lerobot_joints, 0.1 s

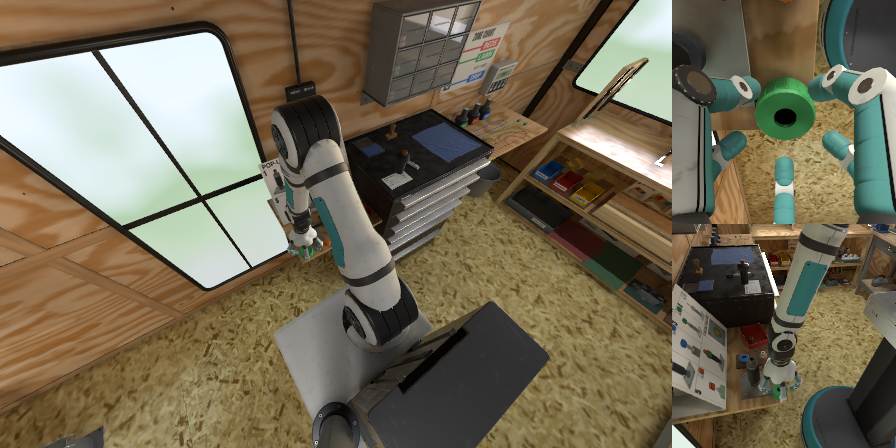R joints 2 41 123 -1 16 -123, 474 -13 52, 0 0 -100, -54 84 0, 70, tips 0 -43 146, 41 -13 146, 26 35 146, -25 35 146, -40 -13 146. Torso joints 776. Camera 3 147 912, 48 -32 -82, -55 -83 0
{"j1.pos": 1.7, "j2.pos": 41.4, "j3.pos": 122.5, "j4.pos": -0.8, "j5.pos": 15.9, "j6.pos": -123.4, "grip.pos": 44, "thumb_x.pos": 0.0, "thumb_y.pos": -42.5, "thumb_z.pos": 146.3, "index_x.pos": 40.8, "index_y.pos": -13.0, "index_z.pos": 146.2, "middle_x.pos": 25.6, "middle_y.pos": 34.6, "middle_z.pos": 146.3, "ring_x.pos": -25.1, "ring_y.pos": 35.3, "ring_z.pos": 145.9, "little_x.pos": -40.3, "little_y.pos": -13.0, "little_z.pos": 146.0, "t1.pos": 776.3}

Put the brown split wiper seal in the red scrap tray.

{"j1.pos": 1.9, "j2.pos": 34.3, "j3.pos": 124.4, "j4.pos": -0.7, "j5.pos": 21.3, "j6.pos": -116.6, "grip.pos": 45, "thumb_x.pos": 0.0, "thumb_y.pos": -43.9, "thumb_z.pos": 146.6, "index_x.pos": 41.6, "index_y.pos": -13.6, "index_z.pos": 146.9, "middle_x.pos": 25.8, "middle_y.pos": 35.2, "middle_z.pos": 146.8, "ring_x.pos": -25.3, "ring_y.pos": 35.1, "ring_z.pos": 146.7, "little_x.pos": -41.2, "little_y.pos": -13.6, "little_z.pos": 146.2, "t1.pos": 776.4}
